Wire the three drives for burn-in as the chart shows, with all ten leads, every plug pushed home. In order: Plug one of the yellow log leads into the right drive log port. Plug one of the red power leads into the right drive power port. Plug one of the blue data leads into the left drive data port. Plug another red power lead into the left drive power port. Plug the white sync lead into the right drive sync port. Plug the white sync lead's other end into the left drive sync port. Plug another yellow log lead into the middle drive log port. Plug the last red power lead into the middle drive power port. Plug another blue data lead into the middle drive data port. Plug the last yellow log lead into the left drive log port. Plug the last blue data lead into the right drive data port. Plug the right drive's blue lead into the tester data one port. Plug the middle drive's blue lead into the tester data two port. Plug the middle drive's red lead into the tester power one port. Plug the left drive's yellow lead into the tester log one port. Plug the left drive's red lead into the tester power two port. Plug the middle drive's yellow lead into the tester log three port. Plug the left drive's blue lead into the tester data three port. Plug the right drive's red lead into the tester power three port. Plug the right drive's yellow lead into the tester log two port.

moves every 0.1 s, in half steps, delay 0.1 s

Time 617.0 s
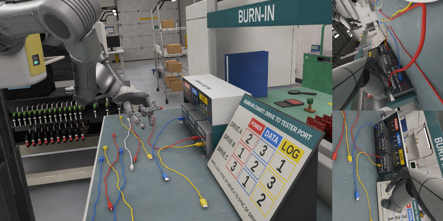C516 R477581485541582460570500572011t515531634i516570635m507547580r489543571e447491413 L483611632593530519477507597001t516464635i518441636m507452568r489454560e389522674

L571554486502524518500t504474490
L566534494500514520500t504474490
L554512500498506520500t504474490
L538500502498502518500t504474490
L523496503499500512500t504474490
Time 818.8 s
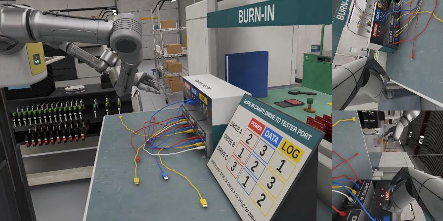C516 R483575588580557516498475597015t515528634i517572636m507547580r489544571e467505483 L448583687530582549415500552012t515470634i517429635m507453580r489457571e332506685

R493504386499524512500e499498426 L543520406500522500500t500498500
R495506388495524513500e498492430 L543522402500524498500t500496499i500503499
R495506388493524513500e494492432 L543522402498524498500t501491498i501508498m500500498r500499498
R495504388493524513500e492488428 L543520404498524500500t500499500i500501500m500500501r501500500
R499504387495524513500e487488427 L543520404500524500500t500495499i501505499m500500499r500500499
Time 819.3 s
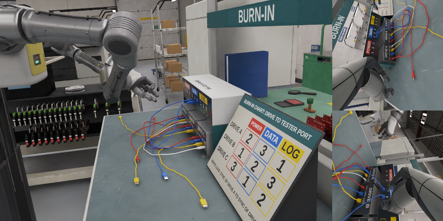C516 R481576555574568498524477594015t515528634i517572636m507547580r489544571e466504458 L461590660540582541429500570004t516464633i517434634m507453579r489456570e348520684

R517506391493524513500e485482425 L543524404500524500500t499503501i499497501m500500501r500500501
R536506393493524513500e483470427 L543526404498524500500t500501500i500499500
R544506394493524513500e480468430 L544534410498522500500t500495499i500504499m500500499r500500499
R542504394493524513500e475470428 L545544416500520500500t500501501i500499501m500500501r500500501
R534504395495522513500e474468435 L542552425500518500500t500498500i500501500
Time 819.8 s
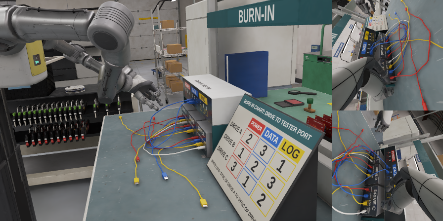C516 R486578529564575482543484589015t515528634i517572636m507547580r489544571e462499442 L472597638547582533443500582005t516464634i517434635m507453580r489456571e361530681

R526504394495522513500e472466437 L538560433500514500500t500492498i501507498m500500499r500500499
R520504395495522511500e471470439 L532556446500510498500t500502500i500500501m500500501r500501500
R514504398493522511500e469474441 L527550457500508498500i499498501r500501500
R509504406495520511500e468480451 L518538468500506500500m500500501r500500501
R499504420495518511500e473480461 L512528479498506500500
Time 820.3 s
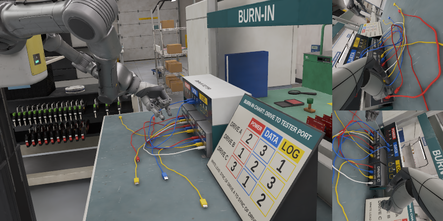C516 R493580502551580467561494579015t515528634i517572636m507547580r489544571e454491425 L483612621551582527453500588002t516462634i517435635m507453580r489457571e374543671

R469502441497512506500e478486466 L507514487
R439500459498506504500
R424498467498504502500
R426500468498506502500 L496496500
R453500479
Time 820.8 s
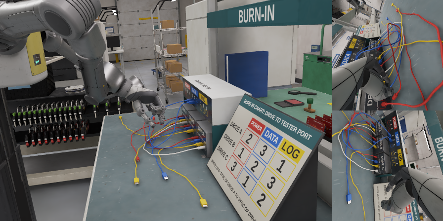C516 R483581486542582461568499573015t515528634i517572636m507547580r489544571e446489414 L485616618551582525456500590005t516465634i517434635m507453580r489457571e377546669

R483500492
hold
hold
hold
R496498500
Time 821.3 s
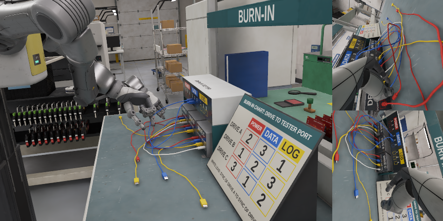C516 R477581484541582460570500572015t515528634i517572636m507547580r489544571e444491412 L485616618551582525456500590005t516465634i517434635m507453580r489457571e377546669

R496500500 L496498500
R496500502 L496498502
hold
hold
hold
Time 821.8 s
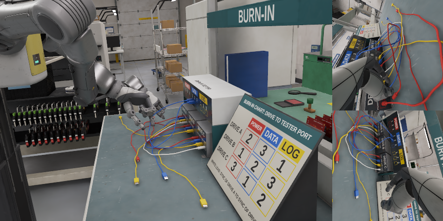C516 R477581484541582460570500572015t515528634i517572636m507547580r489544571e444491412 L485616619551582525456500590005t516465634i517434635m507453580r489457571e377545669

hold
L500510502
L504524504
L509534505
L509534505
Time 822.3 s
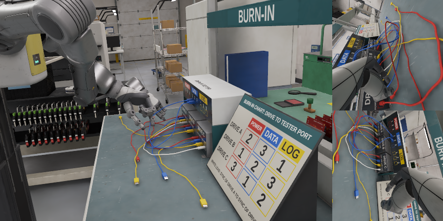C516 R477581484541582460570500572015t515528634i517572636m507547580r489544571e444491412 L486620619551582525456500590005t516465634i517434635m507453580r489457571e378547668

L509532505
L506530503
L506526503
L504520504
L502510500
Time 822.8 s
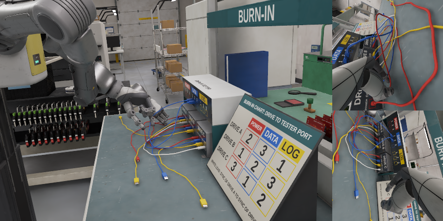C516 R477581484541582460570500572015t515528634i517572636m507547580r489544571e444491412 L488628621551582525456500590005t516465634i517434635m507453580r489457571e380551665

hold
L498500500i500499500
Lt500499500i500501500
Lt501495500i501504500
Lt501496500
Lt501496500i501505500
Lt501496500i501506500
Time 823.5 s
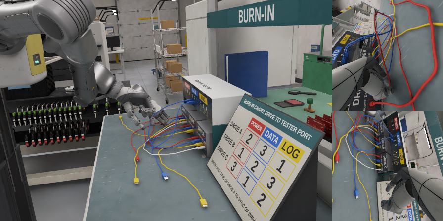C516 R477581484541582460570500572015t515528634i517572636m507547580r489544571e444491412 L489629621552582525456501590001t516462634i517436636m507453580r489457571e380552664

Li501506500
Lt501496500i501507499
Lt501497500i501508498
Lt501496500i501508498
hold
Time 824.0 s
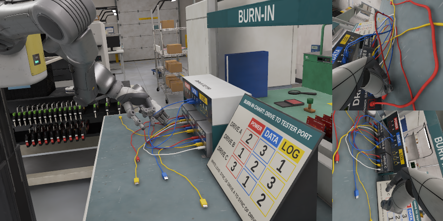C516 R477581484541582460570500572015t515528634i517572636m507547580r489544571e444491412 L489629621552582525456501590000t517458634i517440636m507453580r489457571e380552664

Lt501496500
Lt500495498i501508497
Lt501487495i503517494m500500497r500500497
Lt502479491i504525490
Lt503478491i505526489m500500496r500500497
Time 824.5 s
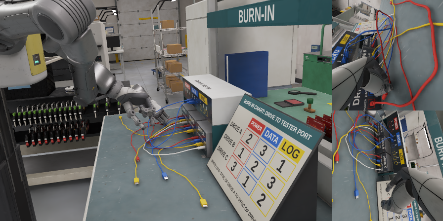C516 R477581484541582460570500572015t515528634i517572636m507547580r489544571e445491412 L489629621552582525456500590000t517457634i517441636m507453580r489457571e380551664

L496502500t502477491m500500497r500500497
L483502496500502500500t502477491m500500497r500500497
L466500488500504500500t503477491m500500497r500500497
L454500481500510500500t503477491m500500497r500499497
L449500480500516500500t503477491m500500497r500499497
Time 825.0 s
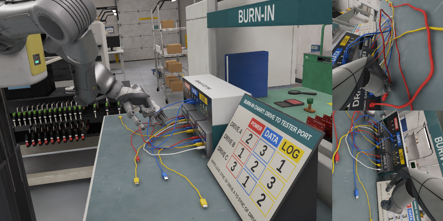C516 R477581484541582460570500572015t515528634i517572636m507547580r489544571e444491412 L486629620552582524457500590000t517457635i518442636m507453574r489456566e378552665

L456500483500518500500t503477491m500500497r500499497
L468500488500514500500t503478491m500500497
R498500500 L483500492t502483493i504519492m500500499r501500500
Lt500497497i501504497m500500505r500501505
L494502501500502502500t498509499i498491499m500500507r500500507
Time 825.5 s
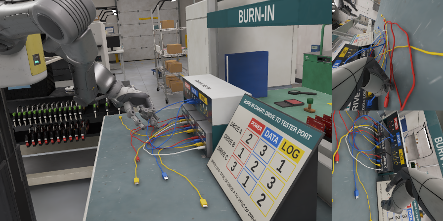C516 R477581484541582460570500572015t515528634i517572636m507547580r489544571e445491412 L477628615555581518468501595000t518454634i523443636m507453570r490455562e374548668

Lt497514501i493486500m500500507r499500507
L500502502t498514501i496486500m500500506r500500505
Lt499507501i497489500m500500502r500501503
Lt500502500i497492500m500500502
Lt500499500
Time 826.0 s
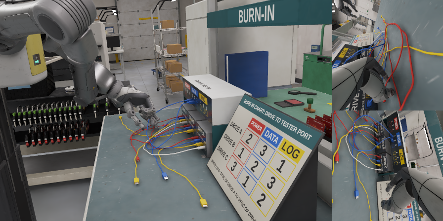C516 R477581484541582460570500572015t515528634i517572636m507547580r489544571e445491412 L477629616555582518469500595012t515469634i516430635m507453580r489456571e375548669

Lt500494499i500502499
Lt501487497i502512498m500500498r500500497
Lt500500501i500499500m499500500r500499500
Lt499504501i500500501r500500501
Lt499503501i500498501r500500501
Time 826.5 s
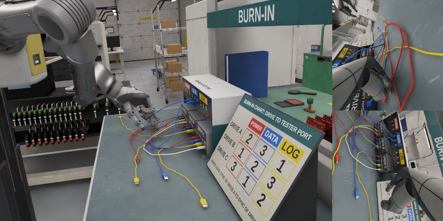C516 R477581484541582460570500572015t515528634i517572636m507547580r489544571e445491412 L477629616555582518469500595005t516463634i517431634m507453579r489456570e375547669

Lt500492497i501509498m500500498r500500498
Lt500502500i500502500m501500500r500501500
L500500498m500500501r500500501
hold
hold
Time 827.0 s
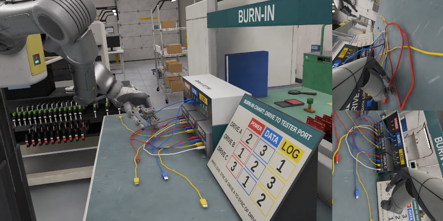C516 R477581484541582460570500572015t515528634i517572636m507547580r489544571e445491412 L477629616555582518469500595006t516465634i517433635m507453580r489457571e375548669

Li499498501
L498498500
L498480500i499498501
L498460500
L500440498
L498434498i500501499
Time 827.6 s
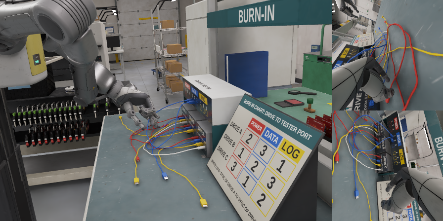C516 R477581484541582460570500572015t515528634i517572636m507547580r489544571e445491412 L477625616555582518469500595010t515468634i516430636m507453580r489456572e375545670

L498438498
L498450500
L498468500
hold
hold
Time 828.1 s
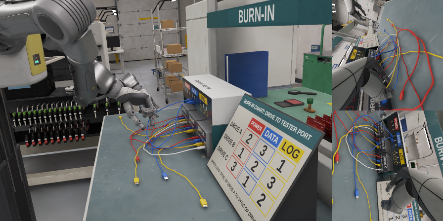C516 R477581484541582460570500572015t515528634i517572636m507547580r489544571e445491412 L477612616555582518469500595010t515468634i516431635m506453581r489456572e376536675

hold
L508504501500492496500t500501500i500498500
L517512504499486492500
L523518509499478490500
L530522513499474488500
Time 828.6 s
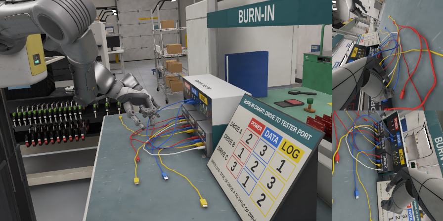C516 R477581484541582460570500572015t515528634i517572636m507547580r489544571e445491412 L479613616556581520464501593011t515469634i517430635m506453581r489456572e374541673

L530522513498472486500
L526520513499476488500
L519516510499480490500
L513510507501486492500
L504506504501492494500
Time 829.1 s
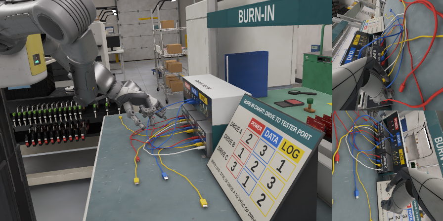C516 R477581484541582460570500572015t515528634i517572636m507547580r489544571e444491412 L486618620557576531446507584012t515469634i517430635m506453581r489456572e368560661

hold
hold
hold
L498510498509500489500
L498522498518500478500
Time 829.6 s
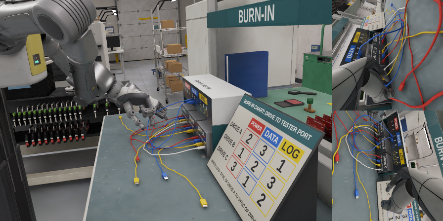C516 R477581484541582460570500572015t515528634i517572636m507547580r489544571e445491412 L487619620558575533443508582012t515469634i517430635m506453581r489456572e367563658

L494528497521500473500
L494528497523500473500
L494534497521500475500
L496538498518500478500
L496534500511500487500
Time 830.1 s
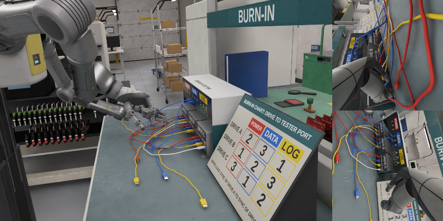C516 R477581484541582460570500572015t515528634i517572636m507547580r489544571e444491412 L487625620571555543445506583012t515469634i517430635m506453581r489456572e356580638

L496526498
L498514500502500498500
hold
hold
Lt500498500
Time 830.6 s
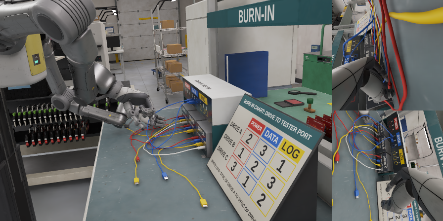C516 R477581484541582460570500572015t515528634i517572636m507547580r489544571e445491412 L487630620575548546446505584012t515469634i517430635m506453581r489456572e354585627

Lt501495500i500503500
hold
Lt501495500i500503500
Lt501494500i500504501
Lt501493499
Lt501492499i500505500
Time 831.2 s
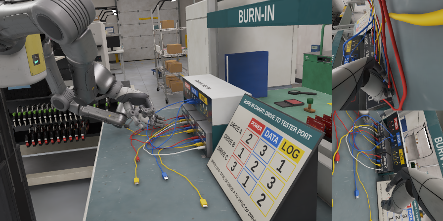C516 R477581484541582460570500572015t515528634i517572636m507547580r489544571e445491412 L487630620575548546445504584008t516467635i517434636m506453580r489456572e354585627

Lt502491499i501507499
Li501507499
Lt502491499i501505500
Lt501492498i500503499m500500499r500500499
Lt502485495i502509496m500500497r500500497
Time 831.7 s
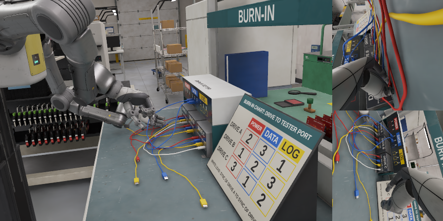C516 R477581484541582460570500572015t515528634i517572636m507547580r489544571e445491412 L487630621575547546445504584003t516466636i517439636m506453580r489456572e354585627

Lt503479492i503515493m500500496
Lt503477492i503515493r500500497
Lt502478493i502515494m500500497r500500497
Lt502479493m500500497r500500497
Lt502479493m500500497r500500497
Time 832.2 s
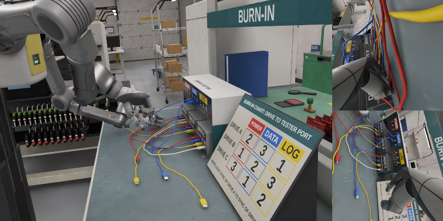C516 R477581484541582460570500572015t515528634i517572636m507547580r489544571e445491412 L487630621575547546445505584001t516464635i518441635m506453576r489456567e354585627

Lt502479493m500500497r500499497
Lt503479493m500500497r500499497
L498504498t503476492i503518493m500500497r500499497
L498498498t503473490i504521491m500500497r500499497
L496488498t503472489m500500497
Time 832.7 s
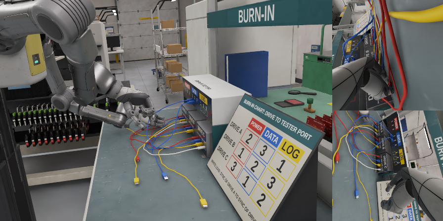C516 R477581484541582460570500572015t515528634i517572636m507547580r489544571e445491412 L487630621575548546445504584001t516464635i518441635m507452571r489455562e354585627

L491468495498502500500t503472489i504522490m500499497r500499498
L485448492500504500500t502480493i503515494r500499499
L478426486500506500500t501486496i501509496m500499498
L474408483500508500500t502485496i501511496
L478396486498516500500t501485496
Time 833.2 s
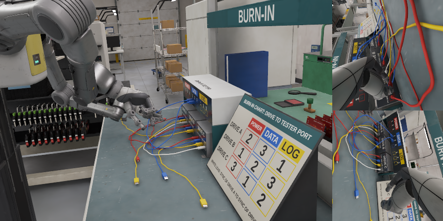C516 R477581484541582460570500572015t515528634i517572636m507547580r489544571e445491412 L484618618576548544448504585002t516463635i518440635m507451568r489454560e351581637

L485392494498524500500t502483495i503515495
L497396506500530500500t502481494i503518493
L508402515500536500500t502479492i503520491
L522412520498540500500t502476491i503522490
L537428522498540500500t503474490i505524489
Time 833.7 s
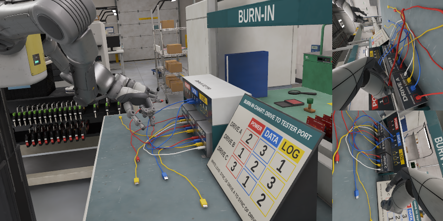C516 R477581484541582460570500572015t515528634i517572636m507547580r489544571e445491412 L483591617584548524470504595001t516463635i517440635m507451567r489454560e357557665

L561466525500532500500t503474490
L581502525500522500500t503474490
L583514520500512500500t503474490i505523490
L570510514500506500500t503474490
L551502508t503474490
